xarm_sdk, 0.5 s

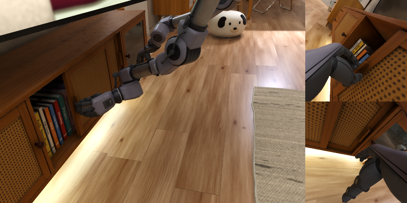R 619 62 353, 0 0 -100, 100 0 0, 96, tips 15 -12 123, 26 105 124, 5 106 125, -16 106 122, -40 102 103. L 530 502 370, 84 49 -20, 50 -86 -1, 18, tips 15 -32 124, 22 -65 125, 5 -65 126, -12 -62 122, -30 -56 109. Base. Camera -366 896 895, 65 -57 -50, -69 -72 -7
right.set_servo_cartesian([619.4, 62.4, 352.8, -180.0, 0.0, 90.0])
right.set_gripper_position(850)
right.move_thumb(15.0, -12.0, 123.1)
right.move_index(25.9, 105.4, 124.4)
right.move_middle(5.0, 106.3, 125.3)
right.move_ring(-16.1, 106.2, 121.7)
right.move_little(-39.7, 102.0, 103.2)
left.set_servo_cartesian([530.5, 502.1, 370.1, -178.5, -78.2, 28.8])
left.set_gripper_position(162)
left.move_thumb(15.2, -31.7, 123.7)
left.move_index(22.1, -64.9, 125.4)
left.move_middle(5.0, -65.0, 125.6)
left.move_ring(-12.1, -61.6, 122.0)
left.move_little(-30.0, -56.5, 109.3)
base.move(0.0, 0.0, 0.0)

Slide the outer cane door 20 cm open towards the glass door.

right.set_servo_cartesian([619.9, 61.9, 352.9, -180.0, 0.0, 90.0])
left.set_servo_cartesian([504.3, 487.2, 376.4, -179.7, -78.4, 29.9])
left.set_gripper_position(357)
left.move_thumb(15.2, -20.1, 124.3)
left.move_index(22.8, -74.9, 125.3)
left.move_middle(5.0, -75.0, 125.5)
left.move_ring(-13.0, -75.4, 120.8)
left.move_little(-33.6, -74.2, 109.5)
base.move(0.0, 0.1, 0.0)
